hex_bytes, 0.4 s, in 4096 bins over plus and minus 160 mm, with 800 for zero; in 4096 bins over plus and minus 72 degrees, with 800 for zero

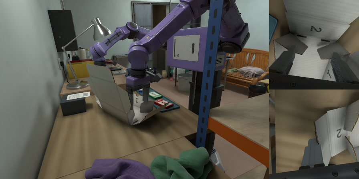R -201 256 799, 0 100 0, 68 0 -73, 0. L 0 261 563, -6 100 5, -73 -1 -68, 81. Base. Camera 340, -2 33 94, 100 6 0

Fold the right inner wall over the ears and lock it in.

7FFA396A77F8804802C9880F804811800800800212800800800
